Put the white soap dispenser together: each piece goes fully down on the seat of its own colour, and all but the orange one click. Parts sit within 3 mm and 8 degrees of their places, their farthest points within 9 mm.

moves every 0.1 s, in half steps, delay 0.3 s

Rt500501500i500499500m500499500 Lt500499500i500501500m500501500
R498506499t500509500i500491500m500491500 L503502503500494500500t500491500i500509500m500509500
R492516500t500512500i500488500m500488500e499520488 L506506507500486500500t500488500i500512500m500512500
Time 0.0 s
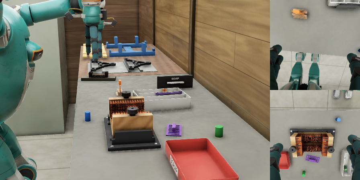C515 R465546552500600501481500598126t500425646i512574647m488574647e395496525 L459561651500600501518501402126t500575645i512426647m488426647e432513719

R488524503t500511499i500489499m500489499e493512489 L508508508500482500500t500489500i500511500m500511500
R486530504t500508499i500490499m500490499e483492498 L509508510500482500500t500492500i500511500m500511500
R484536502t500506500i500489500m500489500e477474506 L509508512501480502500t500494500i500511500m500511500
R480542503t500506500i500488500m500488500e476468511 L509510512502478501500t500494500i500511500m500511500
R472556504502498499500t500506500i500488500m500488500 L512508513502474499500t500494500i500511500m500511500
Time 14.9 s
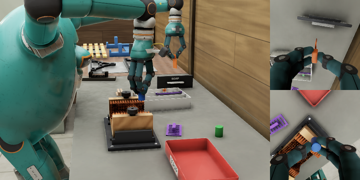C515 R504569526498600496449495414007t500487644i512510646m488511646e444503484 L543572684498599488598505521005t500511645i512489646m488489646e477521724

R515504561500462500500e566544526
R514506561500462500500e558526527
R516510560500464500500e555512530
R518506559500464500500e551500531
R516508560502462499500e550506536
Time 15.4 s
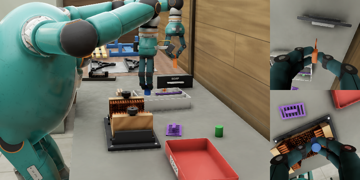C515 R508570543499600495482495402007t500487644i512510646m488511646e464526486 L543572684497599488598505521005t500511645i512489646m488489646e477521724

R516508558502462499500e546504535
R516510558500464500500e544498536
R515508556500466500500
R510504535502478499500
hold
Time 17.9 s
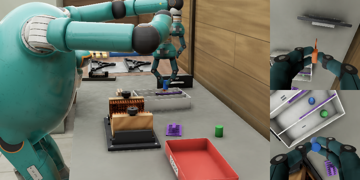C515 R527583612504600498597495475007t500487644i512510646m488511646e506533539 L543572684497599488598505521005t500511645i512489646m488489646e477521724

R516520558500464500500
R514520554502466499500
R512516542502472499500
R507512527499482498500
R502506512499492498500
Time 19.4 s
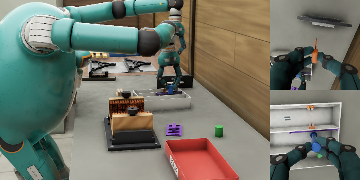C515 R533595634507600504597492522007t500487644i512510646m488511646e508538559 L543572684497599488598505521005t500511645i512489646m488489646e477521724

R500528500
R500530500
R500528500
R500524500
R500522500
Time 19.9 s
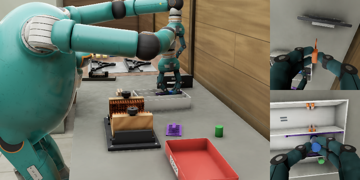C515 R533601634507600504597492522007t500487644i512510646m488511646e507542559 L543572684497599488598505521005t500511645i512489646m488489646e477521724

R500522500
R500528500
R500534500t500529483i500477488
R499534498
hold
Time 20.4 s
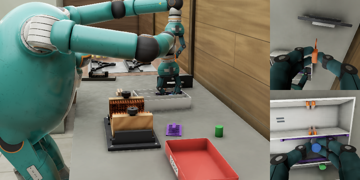C515 R533605634508600505597491522006t500487644i512510645m488511646e507544559 L542572684498599488598505521005t500511645i512489646m488489646e477521724

R502532499
Lt500472483i500526485
R502530499t500522489i500482492m500482492
R502520499t500508497i500494498m500493498
R500510500t500499500i500501500m500501500
R500504500t500498500i500502500m500502500
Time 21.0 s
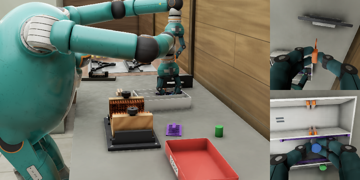C515 R533605634508600505597491522006t500487644i512510645m488511645e507544559 L542572684497599488598505521005t500511645i512489646m488489646e477521724

R500496500t500498500i500503500m500503500
R500484500t500498500
R502470499i500502500m500502500 L499500498
R504450492m500501500 L497500491
R506442481500504500500t500496500i500506500m500506500 L493502479
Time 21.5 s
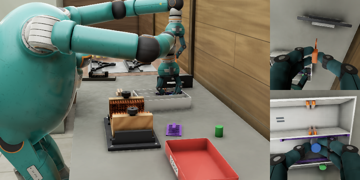C515 R533605634507600504597492522012t500484644i512513645m488513646e507544559 L543572684497599488598505521005t500511645i512489646m488489646e477521724

R515454457500512500500t500490501i500512501m500511501 L486506458
R523472431501518502500m500511501 L478510442
R531486411499522503500t500493501 L473516427498498501500
R536494401499526503500i500504500 L469520417
R536500397499526503500 L468526414
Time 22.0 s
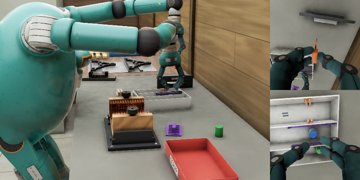C515 R535593629508600504598491518024t500479644i512520646m488520646e508537555 L541572679498599488598505521005t500511645i512489646m488489646e478521723

R536502397500526500500i500501500 L469530416
R534506397498526501500 L475532426
R535506399499526503500 L480532443
R537508398499526503500 L487526462
R537508398500526500500 L493520479
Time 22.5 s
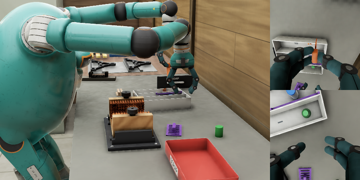C515 R545591602507600502600493495038t500472645i512527646m488527647e504536535 L533578657498599487598505522005t500511645i512489646m488489646e482524718

R535508399500526500500 L497510491
R534508397498526501500
R534510397499526503500
R536512401499526503500
R533518411498522501500
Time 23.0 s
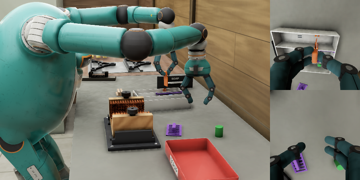C515 R555592574506600500595494470038t500472645i512527646m488527647e498535520 L530584647498599487598505522005t500511645i512489646m488489646e484527714

R528520421500520500500
R518516443500514500500
R512512468499508498500
R506508487
R501502496498502501500
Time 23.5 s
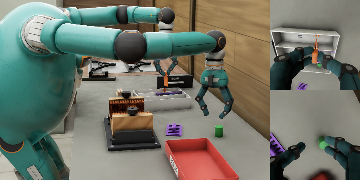C515 R564596548504600499586496450038t500472645i512527646m488527647e495536514 L530584647498599487598505522005t500511645i512489646m488489646e484527714

hold
R501500502500500500500
L500502500
L500508500501500502500
L501514502501500504500
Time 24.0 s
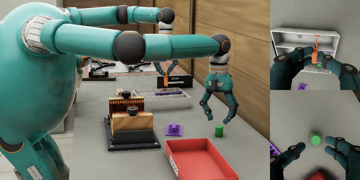C515 R565598544504600498584495446038t500472645i512527646m488527647e495536514 L530584647498599487598505522005t500511645i512489646m488489646e484527714

L501516502
L503514501
L501514502
L499512503
L499508504503500501500
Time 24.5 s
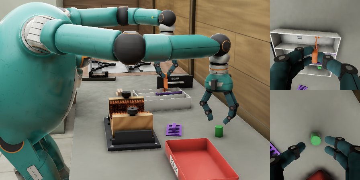C515 R565598544504600498584495446038t500472645i512527646m488527647e495536514 L530586648497599487597506522005t500511645i512489646m488489646e485528713

L501504504504500501500
L501504497509500501500
L500506494514500504500
L501506491514500504500
L502506493511500502500
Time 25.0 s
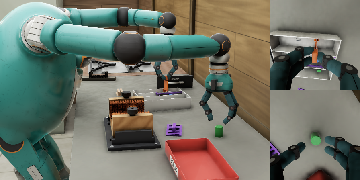C515 R565598544504600498584495446038t500472645i512527646m488527647e495536514 L530589648496599489597506522004t500511645i512489646m488490646e485529713

L501504497507500502500
hold
hold
R499510498 L500508500
R501520497 L500520500
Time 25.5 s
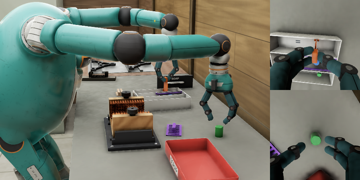C515 R565598544504600498584495446038t500472645i512527646m488527647e495536514 L531590647494600499597507522004t500511645i512489646m488490646e488528706

R501526497 L499530498
R502526499t500503500i500496500m500496500 L501534497
R500526500t500504500m500495500 L500530500
R500522500t500504500i500496500m500495500 L500522500
R499512498t500504500i500496500m500495500 L500516500
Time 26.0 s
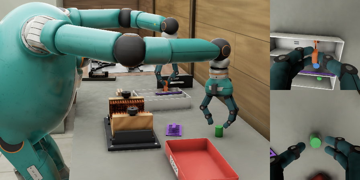C515 R566601544504600498584495446038t500472645i512527646m488527647e495538514 L531594647493600499597507522004t500511645i512489646m488490646e488530706

Rt500504500i500496500m500495500 L500512500t500478489i500520490m500520491
R500500500t500504500i500496500m500495500 Lt500492497i500507497m500507497
Rt500504500i500496500m500495500 L500504500t500501500i500499500m500499500
Rt500504500i500496500m500495500 Lt500502500i500498500m500498500
R500498500t500504500i500496500m500495500 L500500500t500503500i500497500m500497500
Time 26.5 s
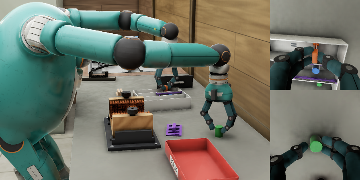C515 R566606544504600498584495446025t500478645i512521646m488519647e495540515 L531599647494600499597506522005t500511645i512489646m488489646e488533706

R501488502500498500500t500499500i500501500m500499500 L500490500t500504500i500497500m500497500
R499476509500496500500t500512495i500492497m500491496 L500476500i500497500m500497500
R490466533500490500500t500524489i500482493m500481492 L502456506500494500500
R481464555500484500500t500532482i500475489m500475487 L503446516502488499500t500502500i500498500m500497500
R474466577500478500500t500530483 L507454527501478497500t500502500i500498500
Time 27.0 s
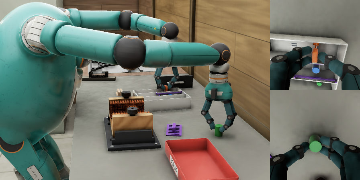C515 R566604544504600498585495447019t500480646i512518647m488516647e495539515 L531598647493600499597507522013t500516645i512485646m488485646e488533706

R470470591500474500500m500475488 L510470537501468497500
R470474597500472500500i500475489 L512484542501464497500
R471476599500472500500t500529484 L513492544501464497500
R468476598500472500500 L513496544501464497500
R468476598500470500500 L512498542502464499500
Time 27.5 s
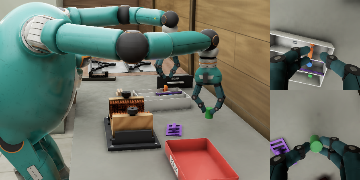C515 R559595563505600499593495464014t500484644i512517646m488514646e496536517 L533587653496600499591504541019t500518645i512482646m488482646e486527710

R468478598501470502500 L512500542502464499500e488490521
R468478598501472502500 L513502544501466497500
R468478598500472500500 L512502542503466497500
R468478598500472500500 L512500542504464499500
R470486597500472500500 L512502542502464499500
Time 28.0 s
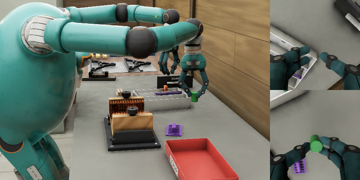C515 R550589590505600500599495491014t500484644i512517646m488514646e502534528 L536586665498600499572502569020t500519645i512482646m488482646e483525716

R472492592500474500500 L513504544502464499500
R475510576500478500500 L512504542504464499500
R482526553502484499500 L512502542503464497500
R490532527503492501500 L512502542503464497500
R497528510 L514504542502466499500
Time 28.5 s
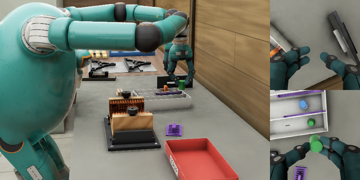C515 R542585616506600501598494517014t500484644i512517646m488514646e507533545 L540587677499600501545499590020t500519645i512482646m488482646e480524721

R499516503500498500500 L514504542502466499500
L512506542504464499500
L512510542504464499500
L512514540502466499500
L510516530502474499500
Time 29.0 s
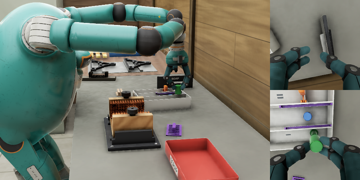C515 R540591621505600502597495523014t500484644i512517646m488514646e508537551 L543588689500600504512496599020t500519645i512482646m488482646e478524724

L507516519502484499500
L503510509
L501502504500498500500
hold
hold
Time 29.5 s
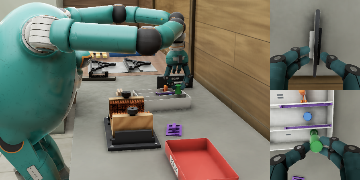C515 R540591621505600502597495523014t500484644i512517646m488514646e508536551 L545592698499600506488494599020t500519645i512482646m488482646e478526724

R500508500497500499500
R500514500497500497500
R499516503497500497500
R498516501497500497500
R500518500
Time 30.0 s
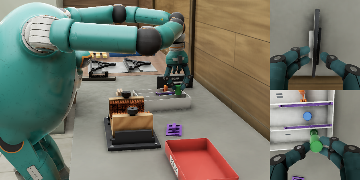C515 R540592621506600501597494523014t500484644i512517646m488514646e508537551 L545591698499600506488494599020t500519645i512482646m488482646e478526724

R500520500
R500522500
R500524500
R500528500
R500530500
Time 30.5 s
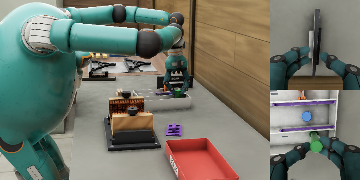C515 R540597621508600499597493523014t500484644i512517646m488514646e508539552 L545591698499600506488494599020t500519645i512482646m488482646e478526724

R500526500
R500522500
R500520500
R500524500
R500530500
